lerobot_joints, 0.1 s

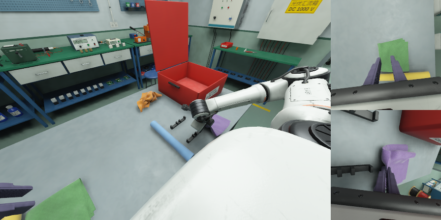R joints 87 88 -116 133 -134 98 51, 277 -506 826, 0 -59 -80, 0 -80 59, 4. L joints 130 49 -122 124 -72 64 -23, 399 163 971, 14 -17 -98, -99 -2 -13, 30. Torso joints 332. Base. Head -42 42. Camera 132 -56 1307, 55 -50 -67, -67 -74 0
{"right_j1.pos": 86.9, "right_j2.pos": 87.9, "right_j3.pos": -115.6, "right_j4.pos": 132.9, "right_j5.pos": -133.8, "right_j6.pos": 97.8, "right_j7.pos": 51.5, "right_grip.pos": 3, "left_j1.pos": 129.7, "left_j2.pos": 49.3, "left_j3.pos": -122.1, "left_j4.pos": 123.8, "left_j5.pos": -72.3, "left_j6.pos": 64.3, "left_j7.pos": -23.4, "left_grip.pos": 23, "t1.pos": 331.6, "forward.pos": 0.0, "left.pos": 0.0, "turn_left.pos": 0.0, "pan.pos": -41.9, "tilt.pos": 42.1}

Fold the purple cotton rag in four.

{"right_j1.pos": 87.1, "right_j2.pos": 88.4, "right_j3.pos": -115.5, "right_j4.pos": 132.9, "right_j5.pos": -133.7, "right_j6.pos": 97.4, "right_j7.pos": 51.0, "right_grip.pos": 2, "left_j1.pos": 129.7, "left_j2.pos": 49.3, "left_j3.pos": -122.1, "left_j4.pos": 123.7, "left_j5.pos": -72.3, "left_j6.pos": 64.3, "left_j7.pos": -23.4, "left_grip.pos": 23, "t1.pos": 331.5, "forward.pos": -0.1, "left.pos": 0.0, "turn_left.pos": 0.0, "pan.pos": -41.8, "tilt.pos": 42.1}
